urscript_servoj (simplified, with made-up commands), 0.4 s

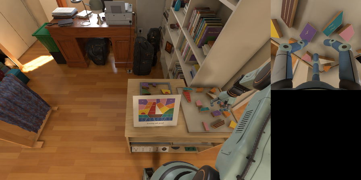R joints 40 56 79 6 42 -63, 445 -385 71, 0 2 -100, 95 32 1, 51, tips 0 -34 147, 29 17 146, -28 16 147. Torso joints 314. Base. Camera 43 209 798, 60 -1 -80, -1 -100 0
servoj([0.7026, 0.9807, 1.3785, 0.1010, 0.7312, -1.1061])
rq_move(164)
set_thumb([0.000, -0.034, 0.147])
set_index([0.029, 0.017, 0.146])
set_middle([-0.028, 0.016, 0.147])
set_torso([0.314])
set_base([0.000, 0.000, 0.0000])

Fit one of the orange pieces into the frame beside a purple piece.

servoj([0.8150, 1.0460, 1.2543, 0.0989, 0.7965, -1.3365])
rq_move(165)
set_thumb([0.000, -0.034, 0.146])
set_middle([-0.029, 0.017, 0.147])
set_base([0.000, 0.000, -0.0001])
